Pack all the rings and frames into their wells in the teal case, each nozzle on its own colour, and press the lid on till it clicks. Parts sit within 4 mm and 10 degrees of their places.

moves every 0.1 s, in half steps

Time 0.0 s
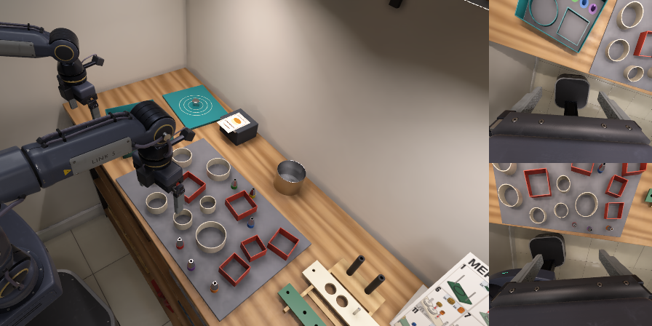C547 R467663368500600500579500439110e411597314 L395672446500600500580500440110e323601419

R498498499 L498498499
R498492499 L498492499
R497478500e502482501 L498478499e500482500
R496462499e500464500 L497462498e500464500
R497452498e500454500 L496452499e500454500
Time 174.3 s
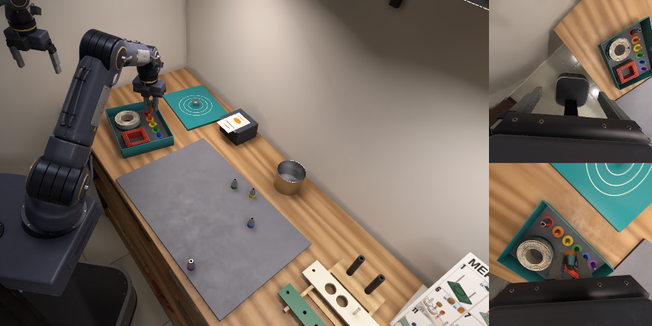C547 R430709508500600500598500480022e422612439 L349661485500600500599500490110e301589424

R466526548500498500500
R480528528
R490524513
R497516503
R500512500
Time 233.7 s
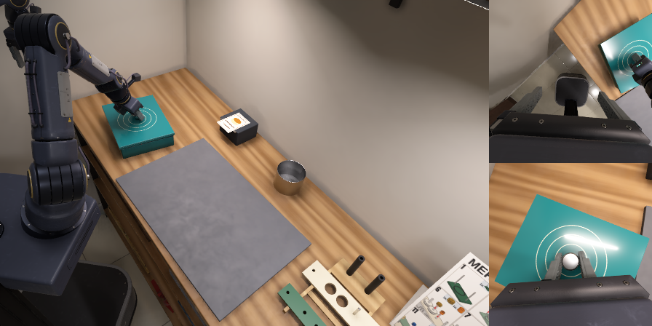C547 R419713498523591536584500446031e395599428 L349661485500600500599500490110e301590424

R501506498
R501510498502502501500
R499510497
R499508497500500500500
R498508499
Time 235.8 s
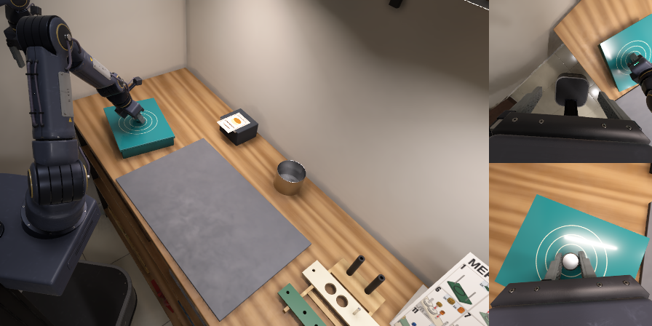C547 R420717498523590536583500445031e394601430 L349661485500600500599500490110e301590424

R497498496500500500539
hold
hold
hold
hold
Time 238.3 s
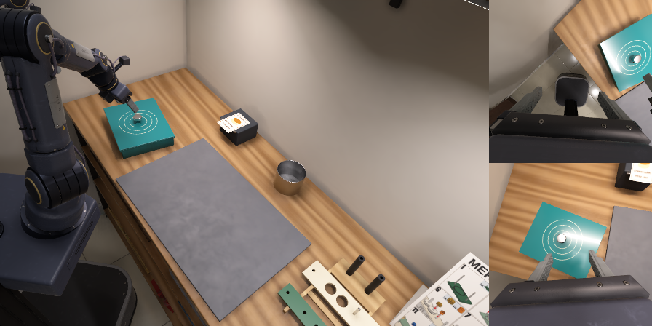C547 R417686480523591536583500445070e401584398 L349661485500600500599500490110e301590424

hold
hold
hold
hold
hold
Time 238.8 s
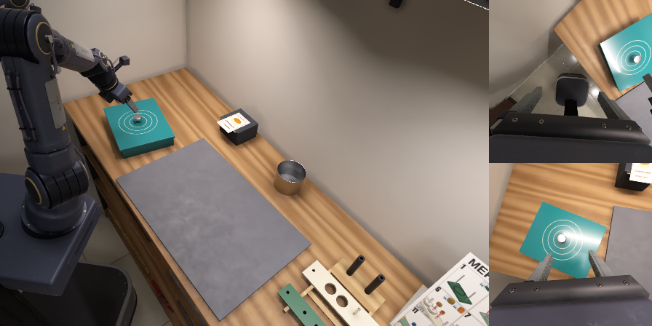C547 R417686480523591536583500445070e401584398 L349661485500600500599500490110e301590424

done
